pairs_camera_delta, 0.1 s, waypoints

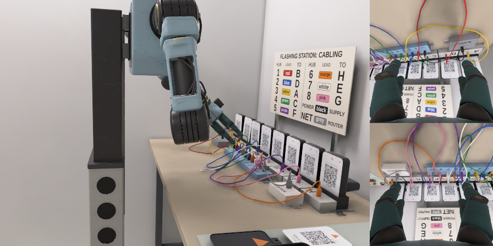R 157 36 1104, 66 70 27, -20 -19 96, 112, tips 19 -66 131, 19 66 131, -19 66 131, -19 -66 131. L 81 -39 1497, 68 73 9, 6 -18 98, 112, tips 19 66 131, 19 -66 131, -19 -66 131, -19 66 131. Base. Camera 407, 3 -98 -18

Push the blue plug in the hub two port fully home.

done
